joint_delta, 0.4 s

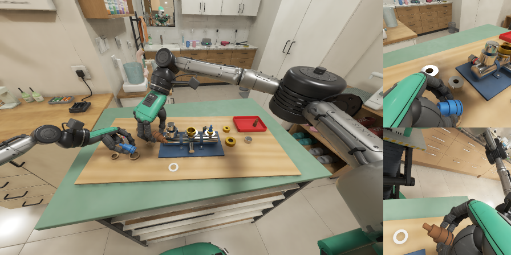R joints 99 20 -89 77 128 -84 -77, 442 34 1032, 1 0 -100, -69 72 -1, 24, tips 15 27 124, 23 65 125, 6 66 125, -10 43 56, -22 42 51. L joints 57 67 -63 105 102 -42 13, 490 158 933, -22 -55 -81, -93 37 0, 23, tips 15 -29 124, 23 -66 125, 6 -67 125, -11 -43 56, -22 -42 51. Torso joints 272. Base. Head -11 36. Camera 128 -16 1333, 73 -16 -67, -19 -98 2

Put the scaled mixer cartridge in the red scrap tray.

R546685512601493560672486t502520494i499489497m500491497r500500500l501499501 L582477445610153395714485t502481495i499510497m500509497r500500500l500500500
